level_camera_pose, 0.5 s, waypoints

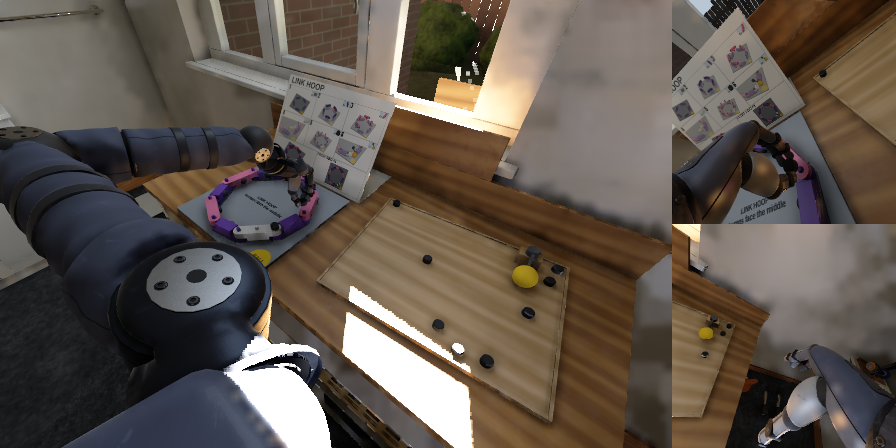R 426 223 90, 0 100 0, 83 0 56, 96, tips 15 -12 123, 21 106 124, 4 106 125, -13 107 122, -28 104 102. L -89 462 589, 0 100 0, -57 0 -82, 14, tips 15 -29 125, 24 -59 126, 7 -57 125, -10 -43 56, -22 -42 51. Head 56 43. Camera 1284, 0 68 73, 100 0 0
R607556272500600500583500556096t500500500i500500500m500500500r500500500l500500500 L478615397500600500443500418014t500500500i500500500m500500500r500500500l500500500 E500500

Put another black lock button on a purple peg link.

R607556273500600500583500556096 L478621398500600500442500419000t501486496i499507498m499507497l501501500 E499500
